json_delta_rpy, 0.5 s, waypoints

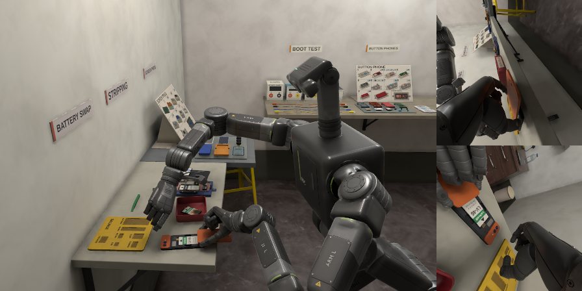R 591 -32 52, 49 -4 -87, 6 100 -1, 19, tips 17 23 106, 17 71 108, 6 44 74, -10 40 66, -22 39 60. L 442 3 22, 83 -7 -55, 6 100 -3, 41, tips 15 -9 124, 16 -84 126, 6 -45 63, -10 -43 56, -22 -42 51. Base. Camera 513 901 678, -13 -92 -37, -99 14 -1

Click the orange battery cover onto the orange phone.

{"right": {"position": {"x": 0.2, "y": 0.0, "z": -0.2}, "thumb": {"thumb_x": -0.2, "thumb_y": -0.5, "thumb_z": 0.6}, "index": {"index_x": -0.3, "index_y": 0.6, "index_z": 0.5}, "middle": {"middle_x": -0.8, "middle_y": 0.0, "middle_z": 0.2}, "ring": {"ring_x": 0.7, "ring_y": 0.1, "ring_z": -0.4}, "little": {"little_x": 0.4, "little_y": 0.8, "little_z": -0.5}}, "left": {"position": {"x": 66.4, "y": -2.4, "z": -0.1}, "rotation": {"roll": 0.8, "pitch": 0.9, "yaw": -1.0}, "grip": 0.27, "thumb": {"thumb_x": 2.1, "thumb_y": -31.9, "thumb_z": -6.0}, "index": {"index_x": 1.7, "index_y": 31.9, "index_z": -6.1}, "middle": {"middle_x": 0.0, "middle_y": 0.5, "middle_z": 0.6}, "ring": {"ring_x": -0.2, "ring_y": -0.2, "ring_z": -0.2}, "little": {"little_x": 0.7, "little_y": 0.7, "little_z": 0.3}}, "base": {"forward": 0.1, "left": 0.1, "turn_left": 0.0}}
